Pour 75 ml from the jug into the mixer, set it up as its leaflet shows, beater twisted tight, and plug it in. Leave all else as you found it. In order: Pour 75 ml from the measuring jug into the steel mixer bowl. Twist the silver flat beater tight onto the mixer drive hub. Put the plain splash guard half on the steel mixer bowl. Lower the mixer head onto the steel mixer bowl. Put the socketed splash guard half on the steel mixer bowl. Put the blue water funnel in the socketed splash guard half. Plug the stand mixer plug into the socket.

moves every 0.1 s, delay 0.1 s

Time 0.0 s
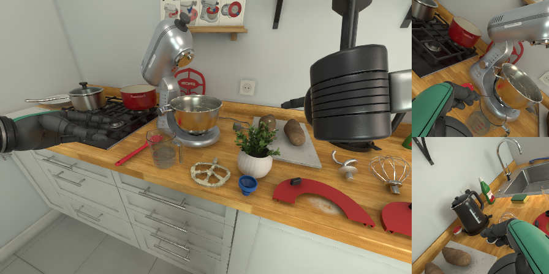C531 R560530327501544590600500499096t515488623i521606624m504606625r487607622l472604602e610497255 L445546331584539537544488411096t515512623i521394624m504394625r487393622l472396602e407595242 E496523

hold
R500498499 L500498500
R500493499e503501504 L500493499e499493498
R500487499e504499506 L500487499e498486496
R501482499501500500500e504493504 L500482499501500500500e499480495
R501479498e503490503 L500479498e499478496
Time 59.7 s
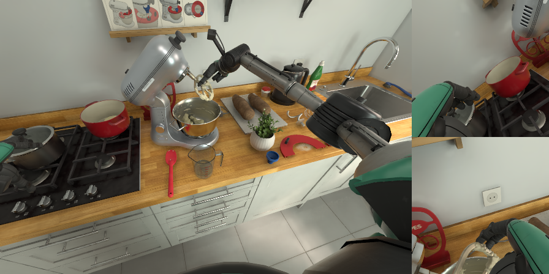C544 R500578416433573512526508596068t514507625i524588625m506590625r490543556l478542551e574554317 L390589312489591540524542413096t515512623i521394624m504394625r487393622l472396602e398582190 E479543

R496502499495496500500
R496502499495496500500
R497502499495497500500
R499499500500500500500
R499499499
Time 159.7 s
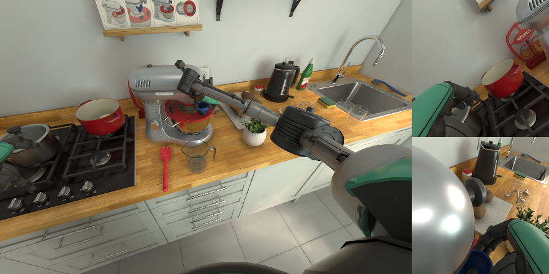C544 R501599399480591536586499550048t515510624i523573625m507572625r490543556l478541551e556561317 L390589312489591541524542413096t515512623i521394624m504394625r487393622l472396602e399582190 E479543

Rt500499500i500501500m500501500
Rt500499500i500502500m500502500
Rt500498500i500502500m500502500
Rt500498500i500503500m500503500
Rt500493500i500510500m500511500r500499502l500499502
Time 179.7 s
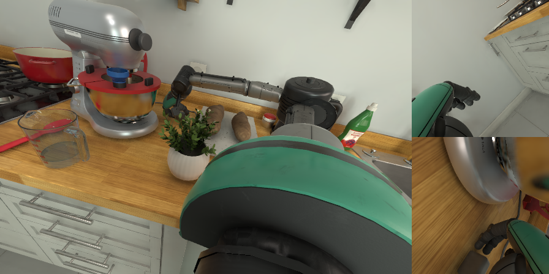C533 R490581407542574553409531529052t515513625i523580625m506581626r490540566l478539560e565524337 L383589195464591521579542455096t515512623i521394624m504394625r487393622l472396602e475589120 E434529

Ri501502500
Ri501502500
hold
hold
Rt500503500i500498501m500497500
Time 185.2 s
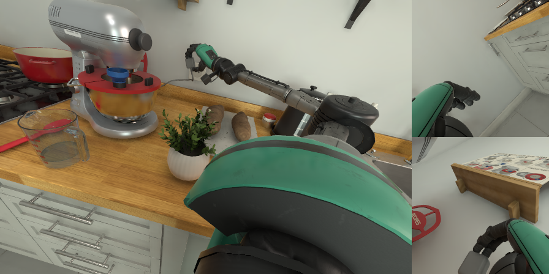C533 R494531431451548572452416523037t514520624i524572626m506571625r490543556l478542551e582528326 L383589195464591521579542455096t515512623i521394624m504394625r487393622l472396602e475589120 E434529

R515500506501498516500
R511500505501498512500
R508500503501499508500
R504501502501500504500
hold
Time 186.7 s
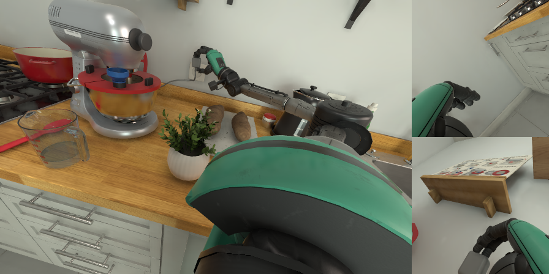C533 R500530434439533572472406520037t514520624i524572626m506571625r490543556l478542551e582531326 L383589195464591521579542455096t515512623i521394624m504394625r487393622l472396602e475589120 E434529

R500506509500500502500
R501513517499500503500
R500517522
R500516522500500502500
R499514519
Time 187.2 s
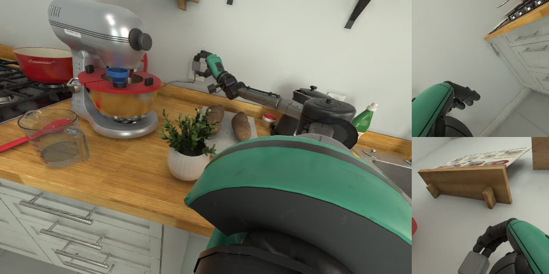C533 R500537443437532571475405521037t514520624i524572626m506571625r490543556l478542551e575532331 L383589195464591521579542455096t515512623i521394624m504394625r487393622l472396602e475589120 E434529

R499512517500500501500
R499511515
R499512513
R500512511
R501512508
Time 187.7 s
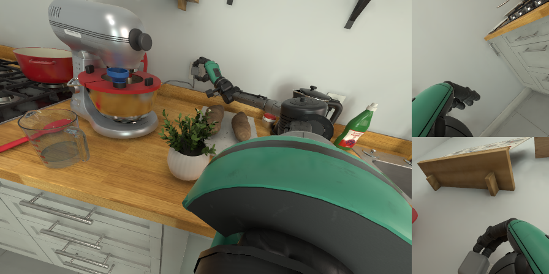C533 R500543450437532571476405521037t515520624i524572626m506571625r490543556l478542551e569535336 L383589195464591521579542455096t515512623i521394624m504394625r487393622l472396602e475589120 E434529

R501508505
hold
hold
hold
hold
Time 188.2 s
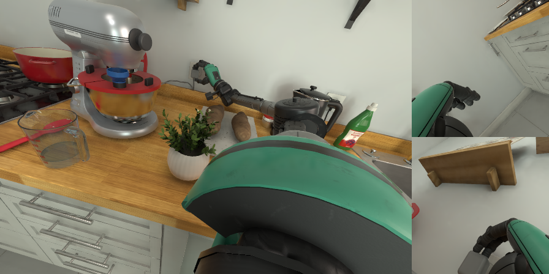C533 R500546451437532571476405521037t515520624i524572626m506571625r490543556l478542551e566536338 L383589195464591521579542455096t515512623i521394624m504394625r487393622l472396602e475589120 E434529

hold
hold
hold
hold
hold
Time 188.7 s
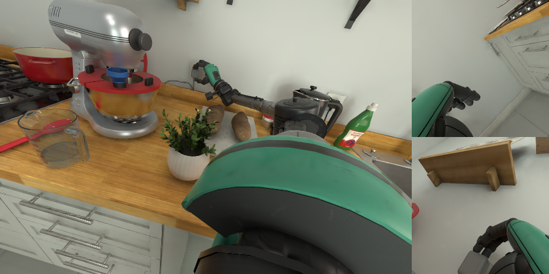C533 R500546451437532571476405521037t515520624i524572626m506571625r490543556l478542551e566536338 L383589195464591521579542455096t515512623i521394624m504394625r487393622l472396602e475589120 E434529

hold
R501499501502500500500
R501500503503500499500
R501500504503500499500
R501500505502500500500
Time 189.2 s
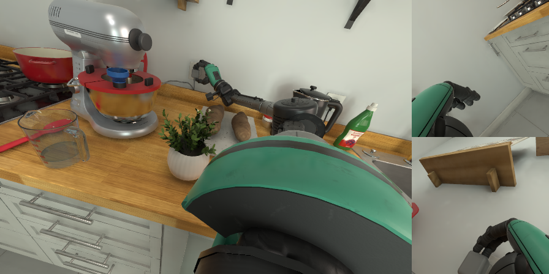C533 R500546452437531572475405519037t515520624i524572626m506571625r490543556l478542551e565537338 L383589195464591521579542455096t515512623i521394624m504394625r487393622l472396602e475589120 E434529

R501499506
R501499506
R502500506
R502500506
R503500506
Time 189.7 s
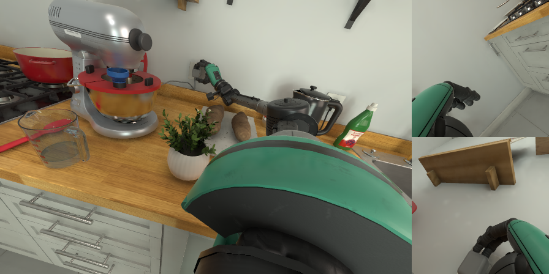C533 R501545455437530572475405518037t516520624i524572626m506571625r490543556l478542551e562538340 L383589195464591521579542455096t515512623i521394624m504394625r487393622l472396602e475589120 E434529

R503500506
R504500507
R504501507501501500500
R504502507502501500500
R504502508502501500500
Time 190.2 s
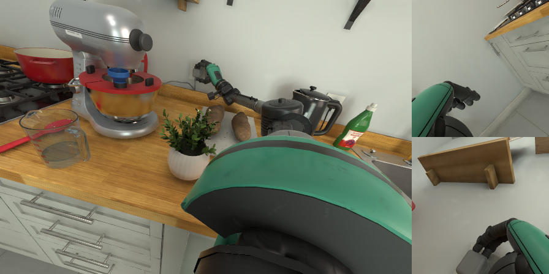C533 R502545457437530572475405517037t518520624i524572626m506570625r490543556l478542551e559539341 L383589195464591521579542455096t515512623i521394624m504394625r487393622l472396602e475589120 E434529

R504502508502501500500t499531490
R504502509502501500500
R504503510502502500500
R501502503500500500500t499532490
R501501501499501501500
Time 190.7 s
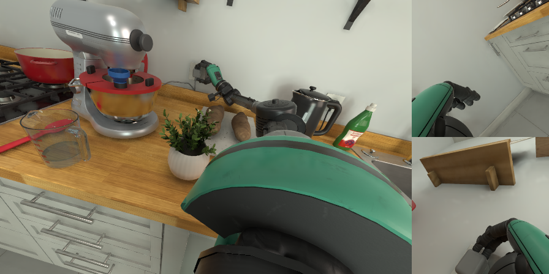C533 R502545458437528572473405514036t519520624i524572626m506570625r490543556l478542551e557541343 L383589196464591521579542455096t515512623i521394624m504394625r487393622l472396602e476589121 E434529

hold
hold
R502501503
hold
hold
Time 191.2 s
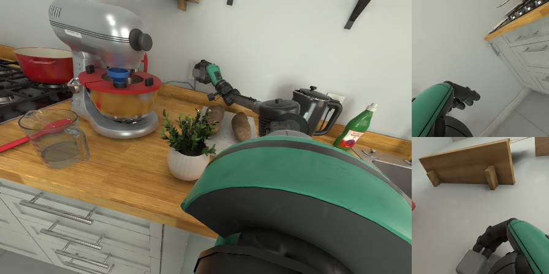C533 R502545457437528572474404515036t518520624i524572626m506570625r490543556l478542551e558540342 L383589195464591521579542455096t515512623i521394624m504394625r487393622l472396602e475589120 E434529

hold
hold
hold
hold
hold
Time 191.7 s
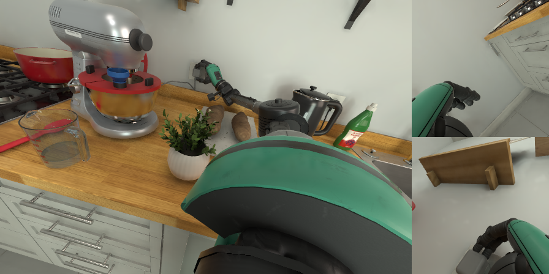C533 R502545457437528572474404515036t518520624i524572626m506570625r490543556l478542551e558540342 L383589195464591521579542455096t515512623i521394624m504394625r487393622l472396602e475589120 E434529

hold
hold
hold
hold
hold
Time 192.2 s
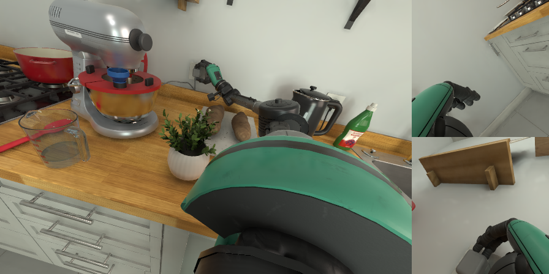C533 R502545457437528572474404515036t518520624i524572626m506570625r490543556l478542551e558540342 L383589195464591521579542455096t515512623i521394624m504394625r487393622l472396602e475589120 E434529

hold
R501501500t500519496i499490498m500492498
R501501499500501500500t500503500i500498500m500498500
R501500499t500499500i500501500m500501500
R500500498t500498500i500501500
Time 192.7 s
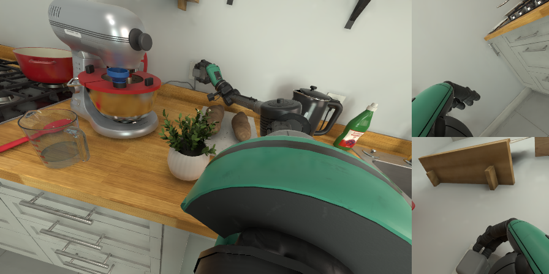C533 R502545457437528573474404515039t518519625i524574626m506571626r490543556l478542551e559539341 L383589195464591521579542455096t515512623i521394624m504394625r487393622l472396602e475589120 E434529

R498499492i500501499m500501499
R497499484t500498500i500502500m500502500
R497499479t499496500i500505500m500506500r500498502l500499501
R496499479500500499500t498497500i499503500m500506500r500499504l500499503
R497502486499500495500t498498500m500504500r500497505l500499503
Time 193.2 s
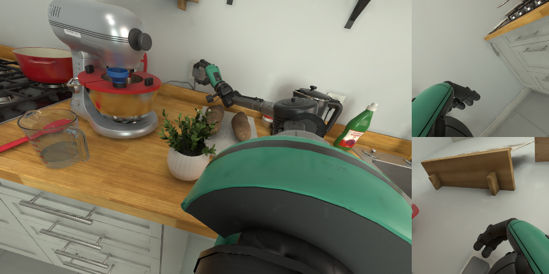C533 R501545450438528573474405515047t518516624i524578626m506576625r490542557l478541552e566536338 L383589195464591521579542455096t515512623i521394624m504394625r487393622l472396602e475589120 E434529

R500506494498500491500t498500500r500499506l501499505
R502509498497500488500
R502510499496500487500r500500504l500500503
R502510500496500486500l500500502
R501509500496500487500r500500502l500500502
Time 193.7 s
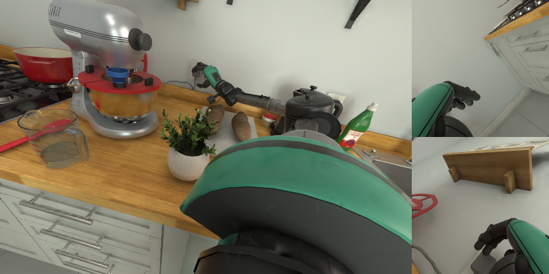C533 R501550447445543571457412519049t516515624i523578625m506579625r490540564l478540557e571533335 L383589195464591521579542455096t515512623i521394624m504394625r487393622l472396602e475589120 E434529

R501507500497500489500
R501505499498500492500r500500501
R501503499l501499501
hold
R500500500500500500500
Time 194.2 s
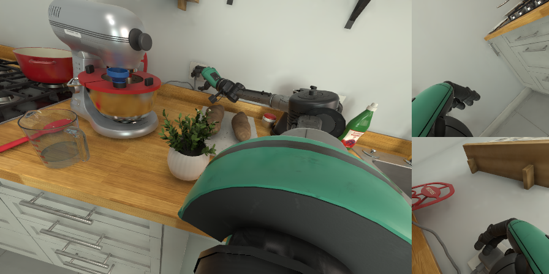C533 R502554447452553570445420523049t516515624i523578625m506579625r490540566l479539559e571530334 L383589195464591521579542455096t515512623i521394624m504394625r487393622l472396602e475589120 E434529

hold
hold
hold
R500499501
R500499503
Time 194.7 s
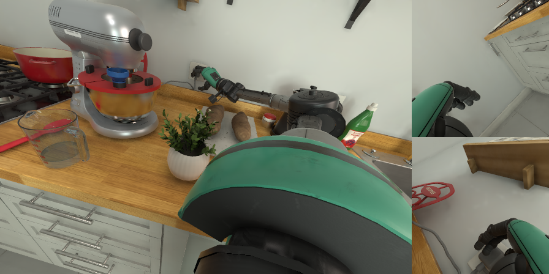C533 R502553447452553570445420523049t516515624i523578625m506579625r490540566l479539560e571530334 L383589195464591521579542455096t515512623i521394624m504394625r487393622l472396602e475589120 E434529

R499499504
R499499505
R500499506
R501499505
R501500504
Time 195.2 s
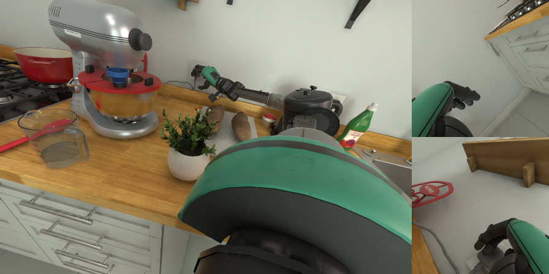C533 R502553449451553570445420523049t516515624i523578625m506578625r490540566l479539560e569530336 L383589195464591521579542455096t515512623i521394624m504394625r487393622l472396602e475589120 E434529

R502501506
R503501507
R504502508
R505502509
R506502510m498502502
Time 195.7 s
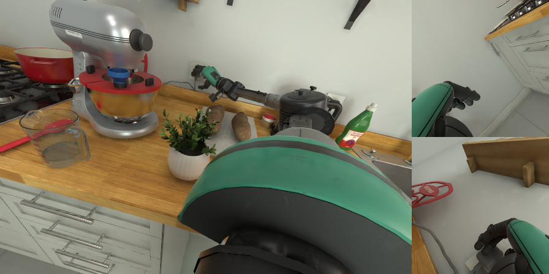C533 R502553451451553569444420521048t516515624i523578625m508577624r490540566l479539560e567532338 L383589195464591521579542455096t515512623i521394624m504394625r487393622l472396602e476589120 E434529

R506502510
R507502511m497503502
R508503513m497504502
R508503514m495505502
R509503515
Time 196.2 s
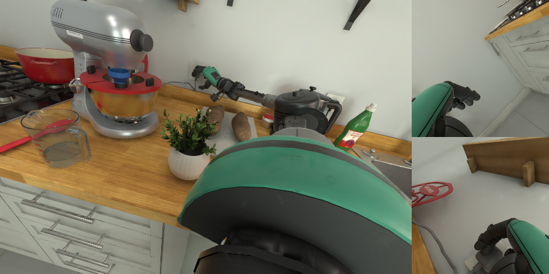C533 R503553453450552569444420520048t516515624i523578625m509576624r490540566l479539560e565533339 L383589196464591521579542455096t515512623i521394624m504394625r487393622l472396602e476589121 E434529

R509504515m494505503
R509503514m493505503
R510503513498504500500
Rm492505503
hold
